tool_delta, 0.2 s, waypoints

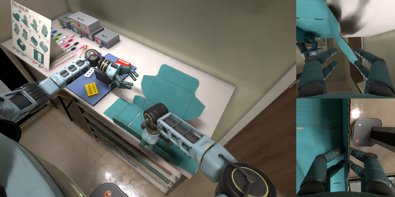R 32 682 265, -5 100 -8, -57 -10 -81, 0, tips 19 -6 128, 19 6 127, -19 7 128, -19 -6 127. L -59 582 550, 88 36 -32, 37 -8 93, 41, tips 18 29 131, 19 -28 131, -19 -28 131, -19 30 131. Base. Camera 1591, 3 80 61, 100 -3 0

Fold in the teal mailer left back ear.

R500499500495500500500t500517491i500472481m500473481r500532474 L524499503500541514494t500498499i500504499m500504499r500496499 B500500500
